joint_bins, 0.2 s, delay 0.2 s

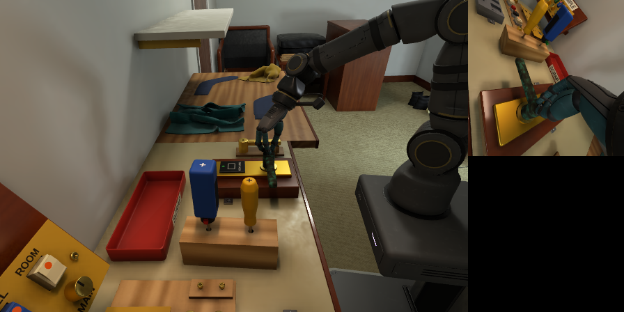R joints 34 1 14 119 43 50 -88, 436 -31 113, 0 0 -100, 74 67 0, 4, tips 13 30 104, 21 46 106, 6 46 105. Torso joints 425. Base. Camera 413 595 487, 16 -83 -53, -99 -17 -3

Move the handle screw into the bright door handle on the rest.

128 125 128 125 126 133 132 0 128 128 128 128 128 128 128 128 128 128 128 128 128
